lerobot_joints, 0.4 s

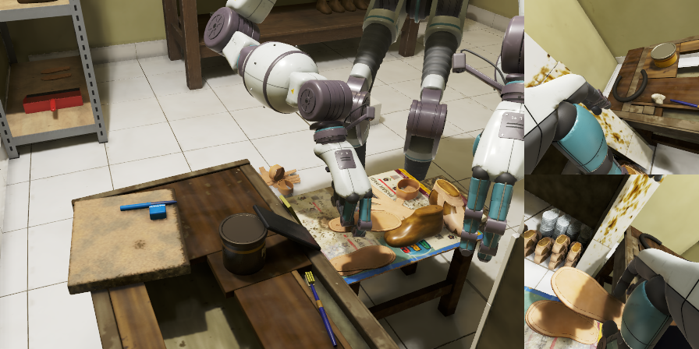R joints 61 28 -54 102 22 -56 20, 663 27 445, 3 2 -100, 80 60 3, 27, tips 24 26 134, 25 90 136, 9 56 78. L joints 56 17 -8 107 13 -86 12, 785 240 623, 0 0 -100, -100 0 0, 119, tips 21 13 152, 30 -130 154, 6 -130 154. Torso joints 252. Camera 1430 177 1072, -76 -33 -55, -40 92 0
{"right_j1.pos": 60.8, "right_j2.pos": 27.5, "right_j3.pos": -54.3, "right_j4.pos": 102.3, "right_j5.pos": 22.2, "right_j6.pos": -56.3, "right_j7.pos": 20.2, "right_grip.pos": 23, "right_thumb_x.pos": 24.0, "right_thumb_y.pos": 25.6, "right_thumb_z.pos": 133.8, "right_index_x.pos": 24.6, "right_index_y.pos": 90.0, "right_index_z.pos": 135.6, "right_middle_x.pos": 8.6, "right_middle_y.pos": 55.7, "right_middle_z.pos": 78.1, "left_j1.pos": 56.5, "left_j2.pos": 16.9, "left_j3.pos": -7.9, "left_j4.pos": 107.0, "left_j5.pos": 13.4, "left_j6.pos": -86.4, "left_j7.pos": 12.2, "left_grip.pos": 100, "left_thumb_x.pos": 21.3, "left_thumb_y.pos": 13.5, "left_thumb_z.pos": 151.9, "left_index_x.pos": 30.0, "left_index_y.pos": -129.6, "left_index_z.pos": 153.6, "left_middle_x.pos": 5.8, "left_middle_y.pos": -130.1, "left_middle_z.pos": 154.5, "t1.pos": 251.8}

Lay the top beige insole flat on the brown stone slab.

{"right_j1.pos": 57.6, "right_j2.pos": 25.5, "right_j3.pos": -47.5, "right_j4.pos": 108.3, "right_j5.pos": 10.9, "right_j6.pos": -69.0, "right_j7.pos": 34.9, "right_grip.pos": 10, "right_thumb_x.pos": 24.5, "right_thumb_y.pos": 30.9, "right_thumb_z.pos": 132.3, "right_index_x.pos": 25.5, "right_index_y.pos": 83.8, "right_index_z.pos": 133.7, "right_middle_x.pos": 8.6, "right_middle_y.pos": 55.7, "right_middle_z.pos": 78.0, "left_j1.pos": 56.5, "left_j2.pos": 16.9, "left_j3.pos": -7.9, "left_j4.pos": 107.0, "left_j5.pos": 13.4, "left_j6.pos": -86.4, "left_j7.pos": 12.2, "left_grip.pos": 100, "left_thumb_x.pos": 21.3, "left_thumb_y.pos": 13.5, "left_thumb_z.pos": 151.9, "left_index_x.pos": 30.0, "left_index_y.pos": -129.6, "left_index_z.pos": 153.6, "left_middle_x.pos": 5.8, "left_middle_y.pos": -130.1, "left_middle_z.pos": 154.5, "t1.pos": 251.8}
